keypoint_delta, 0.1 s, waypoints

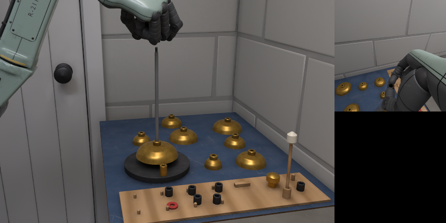R -20 101 766, 23 85 48, 91 0 -42, 2, tips 22 40 128, 25 69 131, 8 54 76, -13 52 67. Base. Camera 400, 0 32 95, 100 0 0

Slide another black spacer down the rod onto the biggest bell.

R500505500504499499496499503t501508497i502491495m500500500r500500500 B500500501
